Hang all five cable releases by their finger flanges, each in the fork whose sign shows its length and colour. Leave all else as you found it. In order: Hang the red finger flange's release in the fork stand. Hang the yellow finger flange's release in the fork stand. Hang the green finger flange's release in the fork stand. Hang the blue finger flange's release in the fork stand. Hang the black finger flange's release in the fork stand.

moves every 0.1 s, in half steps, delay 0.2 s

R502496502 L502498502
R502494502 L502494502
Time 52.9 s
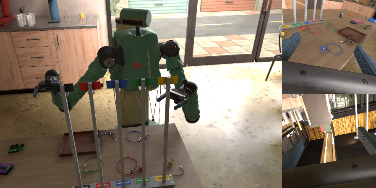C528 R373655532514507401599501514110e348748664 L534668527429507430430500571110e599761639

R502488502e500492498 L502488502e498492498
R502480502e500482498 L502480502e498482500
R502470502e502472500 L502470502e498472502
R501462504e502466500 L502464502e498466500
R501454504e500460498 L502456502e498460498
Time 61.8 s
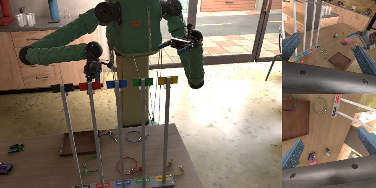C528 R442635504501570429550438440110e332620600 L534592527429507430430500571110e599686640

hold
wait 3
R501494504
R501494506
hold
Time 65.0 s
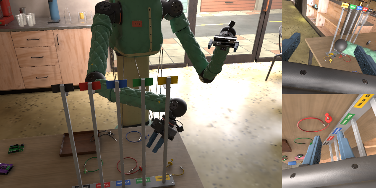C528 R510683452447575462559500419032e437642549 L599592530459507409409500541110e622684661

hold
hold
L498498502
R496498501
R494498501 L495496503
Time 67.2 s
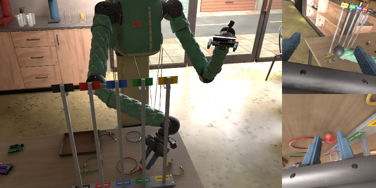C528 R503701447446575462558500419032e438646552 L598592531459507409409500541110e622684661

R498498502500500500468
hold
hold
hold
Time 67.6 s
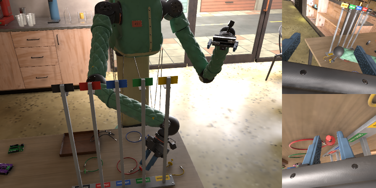C528 R503701446446575462558500419032e438646552 L598592531459507409409500541110e622684661

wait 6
R500496502
hold
hold
hold
R499468504
R498438508
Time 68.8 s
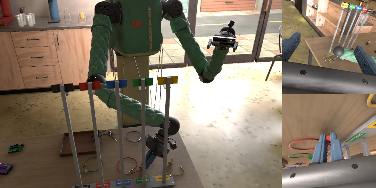C528 R503701446446575462558500419009e438646552 L598592531459507409409500541110e622684661

R493402513495504495500
R489386520488510491500
R483376521475520484500
R482382523467526476500
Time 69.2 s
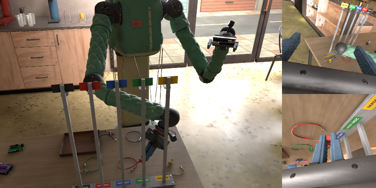C528 R502688448447575461557497418009e434644551 L598592530459507409409500541110e622684661

R477390521460532468500
R477400521459532466500
R473404520459534462500
R473408520460532458500
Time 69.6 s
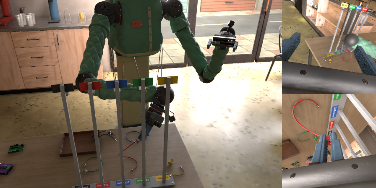C528 R499665452453574452538467413009e424643551 L598592531459507409409500541110e622684661

R467408517461532456500
R465408519463532455500
R463410516468532454500
R461412516468532450500
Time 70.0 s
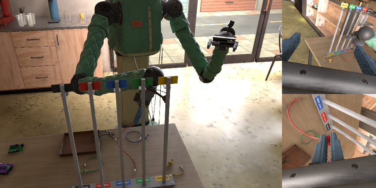C528 R493646456463572441505438422009e415647555 L598592531459507409409500541110e622684661

R460414515471530448500
R458416515475530447500
R454414512478530446500
R453414510480530444500
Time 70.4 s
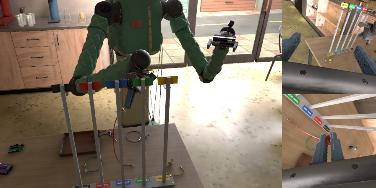C528 R485629459475570433464429439009e411653560 L598592530459507409409500541110e622684661

R453418508482528445500
R451418507484528443500
R450422505489526442500
R449420500491526440500
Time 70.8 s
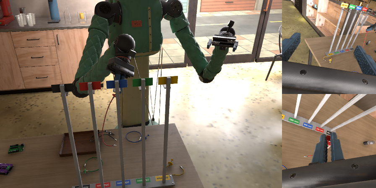C528 R476612461489568427427445459009e413658564 L598592530459508409409500541110e622684661

R444418493495524443500
R442412487496524446500
R444418477500518457500
R451424470501512469500
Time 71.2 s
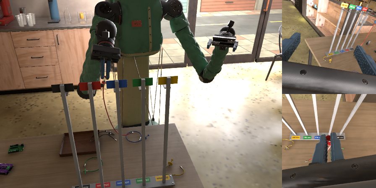C528 R465596460504566425405479476009e421661564 L598592530459508409409500541110e622684661

R469442464499508485500
R485460466499504494500
R497478479
hold
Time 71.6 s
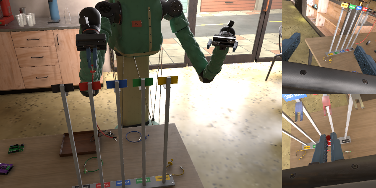C528 R456583453510565424401497485009e426654558 L598592530459508409409500541110e622684661

R499496504498500500500
R499496504
hold
hold
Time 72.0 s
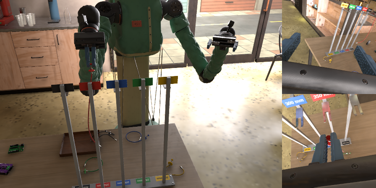C528 R456581451510564424401498485009e427651556 L598592530459508409409500541110e622684661

hold
hold
hold
hold
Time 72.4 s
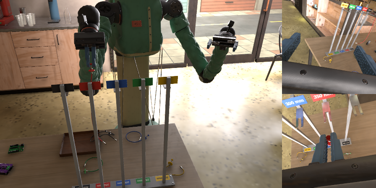C528 R456581451510564424401498485009e427651556 L598592530459508409409500541110e622684661

hold
hold
hold
hold
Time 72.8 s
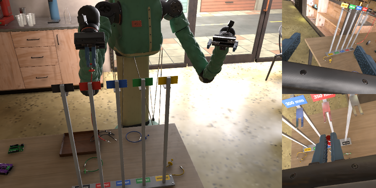C528 R456581451510564424401498485009e427651556 L598592530459508409409500541110e622684661

hold
hold
hold
hold
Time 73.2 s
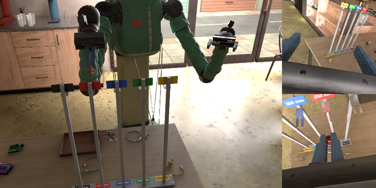C528 R456581451510564424401498485009e427651556 L598592530459508409409500541110e622684661

hold
hold
hold
hold
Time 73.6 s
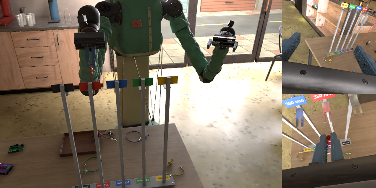C528 R456581451510564424401498485009e427651556 L598592530459508409409500541110e622684661

hold
hold
hold
hold
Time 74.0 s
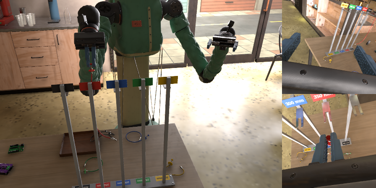C528 R456581451510564424401498485009e427651556 L598592530459508409409500541110e622684661

hold
hold
hold
hold
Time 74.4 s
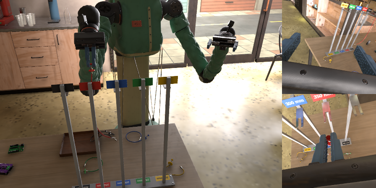C528 R456581451510564424401498485009e427651556 L598592530459508409409500541110e622684661

hold
hold
hold
hold
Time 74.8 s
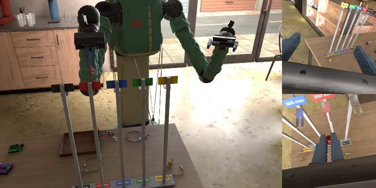C528 R456581451510564424401498485009e427651556 L598592530459508409409500541110e622684661

hold
hold
hold
hold
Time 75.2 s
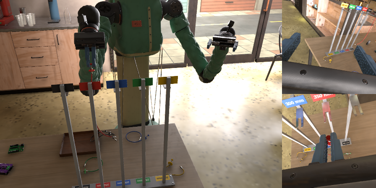C528 R456581451510564424401498485009e427651556 L598592530459508409409500541110e622684661

hold
hold
hold
hold
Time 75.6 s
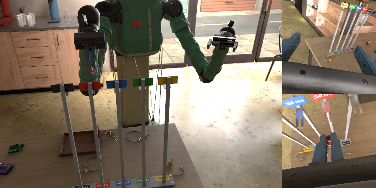C528 R456581451510564424401498485009e427651556 L598592530459508409409500541110e622684661

hold
hold
hold
R501500486502500500500
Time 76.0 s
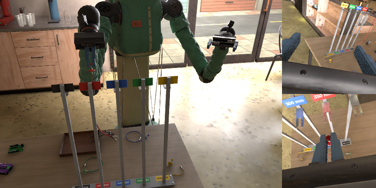C528 R456581451510564424401498485009e427651556 L598592530459508409409500541110e622684661

R505504468502500498500
R508506457504502499500
R509506453504502499500
R507502450
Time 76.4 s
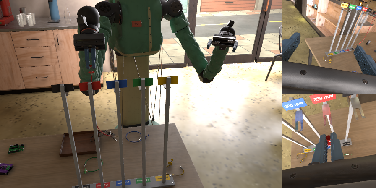C528 R457582446511565425401499485009e428650555 L598592531459508409409500541110e622684661

R507500452
R506500458500500500500
R504498466
R501502476
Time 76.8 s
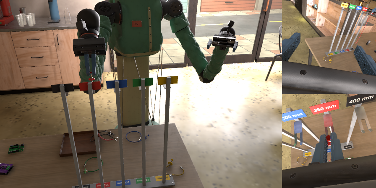C528 R459584436510567426401499486009e430645552 L598592530459508409409500541110e622684661

R502506484
R500508492
R500508498
R500506502
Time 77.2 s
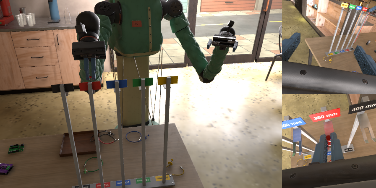C528 R459585430510567427401499486009e431643550 L598592530459508409409500541110e622684661

R499502504500500500535
hold
hold
hold
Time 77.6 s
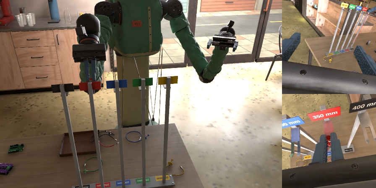C528 R459587430510567426401499486009e431644551 L598592530459508409409500541110e622684661

hold
hold
hold
hold
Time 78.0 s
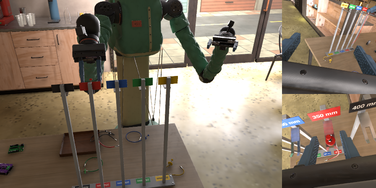C528 R459587430510567426401499486044e431644551 L598592530459508409409500541110e622684661

hold
hold
R501496504
hold
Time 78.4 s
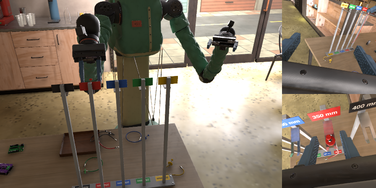C528 R459587430510567426401499486044e431644551 L598592530459508409409500541110e622684661

hold
hold
hold
hold
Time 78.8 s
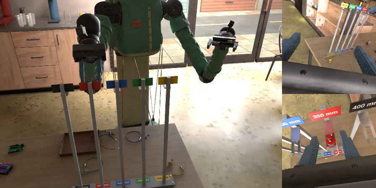C528 R459586430510567426401499486044e431644551 L598592530459508409409500541110e622684661

hold
hold
hold
hold
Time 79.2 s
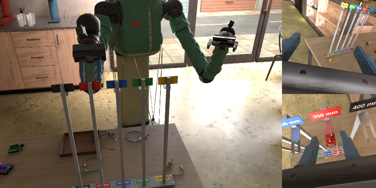C528 R459587430510567426401499486044e431644551 L598592530459508409409500541110e622684661

hold
hold
hold
hold
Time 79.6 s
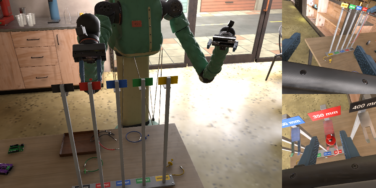C528 R459587430510567426401499486044e431644551 L598592530459508409409500541110e622684661

hold
hold
R497496530
R494498562
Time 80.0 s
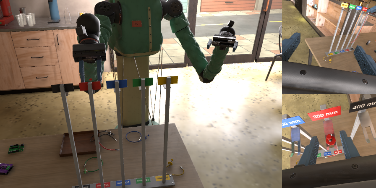C528 R459587430510567426401499486044e431644551 L598592530459508409409500541110e622684661

R495506595
R503514613499496506500
R523532612498490516500
R544548604500482527488
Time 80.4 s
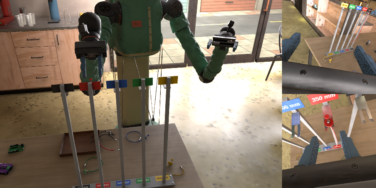C528 R458588444510567426401499485044e429650554 L598592530459508409409500541110e622684661

R557558583499474539500
R562564570499468547500
R561564555500466551500
R564566550502462554500
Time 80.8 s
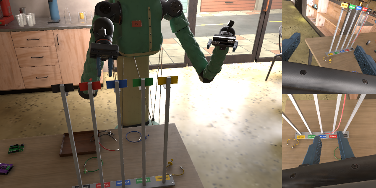C528 R467598463506567426407478472032e422661564 L598592531459507409409500541110e622684661

R564562541504462554500
R566566536504462552500
R567568532506462553500
R566568527506462553500
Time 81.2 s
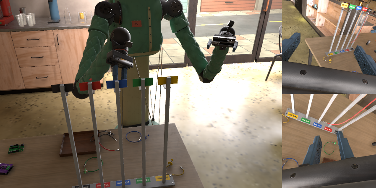C528 R480611473498569428432446450032e412662567 L598592530459508409409500541110e622684661

R566568523508460553500
R565568519509460551500
R568570518511460550500
R565570513513460550500
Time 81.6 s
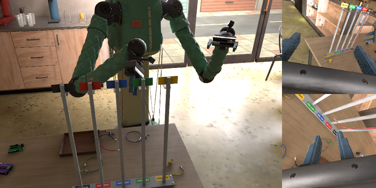C528 R494626477491570430472430434032e407658566 L598592530459508409409500541110e622684661

R564568509514460548500
R566574507513460550500
R565572505514460548500
R564574500516458547500
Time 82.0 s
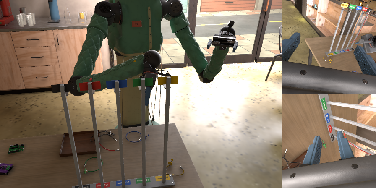C528 R508641479485572432517434426032e409653561 L598592530459508409409500541110e622684661

R561572495518460545500
R560574491520460546500
R559574485520458546500
R558578479520458546500
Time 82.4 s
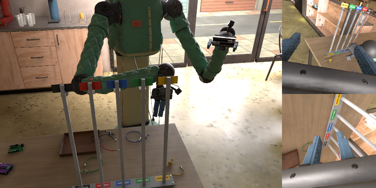C528 R521657479479573436557456431032e416649556 L598592530459508409409500541110e622684661

R552580469520462539500
R553586459519464535500
R540582450515472526500
R527568447509482516500
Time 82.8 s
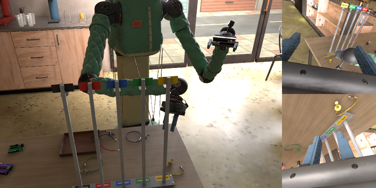C528 R533675473473575440584487447032e428644551 L598592531459507409409500541110e622684661

R513554452505490507500
R505536462502496502500
R501514480
R497502493
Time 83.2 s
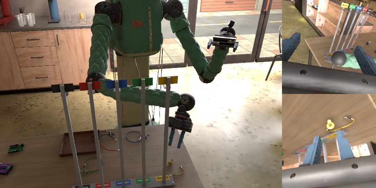C528 R538688462471575441590501456032e438642549 L598592530459507409409500541110e622684661

hold
hold
hold
hold
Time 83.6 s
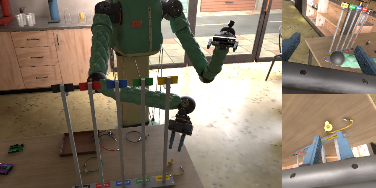C528 R538690461471575441590500457032e440642549 L598592531459507409409500541110e622684661

R498498500
R496498499
hold
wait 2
R493510494
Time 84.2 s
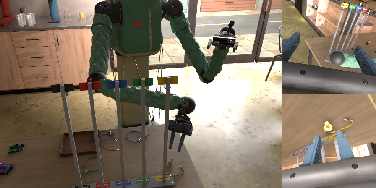C528 R538690460471575441590500457032e440642549 L598592531459507409409500541110e622684661

R489522487500502500500
R486534482500504500500
R488534483
R489532487500502500500
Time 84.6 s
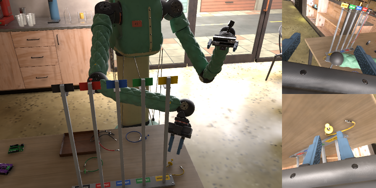C528 R537693458471575441590500456032e440643549 L598592531459507409409500541110e622684661

R492526492
R495518495
R497510497
hold
